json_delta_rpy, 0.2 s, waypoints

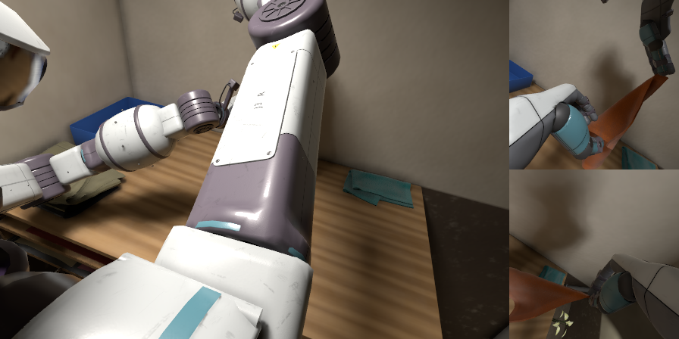R 905 -99 465, -33 -67 -67, 90 -44 -1, 0, tips 21 55 152, 30 70 154, 6 57 153. L 793 -24 279, 48 -73 -49, -83 -55 1, 37, tips 22 -30 153, 30 -87 154, 6 -89 154. Base. Camera 19 -249 683, 77 24 -58, 36 -93 9

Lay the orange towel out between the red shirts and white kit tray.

{"right": {"position": {"x": -0.1, "y": -0.2, "z": -0.3}, "thumb": {"thumb_x": 5.1, "thumb_y": 30.0, "thumb_z": -15.0}, "index": {"index_x": -1.1, "index_y": -21.7, "index_z": -9.6}, "middle": {"middle_x": 0.7, "middle_y": -8.3, "middle_z": -5.0}}, "left": {"position": {"x": 7.0, "y": 1.9, "z": -1.1}, "rotation": {"roll": -0.7, "pitch": -0.4, "yaw": -7.2}, "grip": 0.35, "thumb": {"thumb_x": -0.7, "thumb_y": 3.0, "thumb_z": 0.8}, "index": {"index_x": 0.0, "index_y": -2.0, "index_z": 1.1}, "middle": {"middle_x": 0.0, "middle_y": -0.8, "middle_z": 1.1}}, "base": {"forward": 0.0, "left": -0.1, "turn_left": 0.0}}
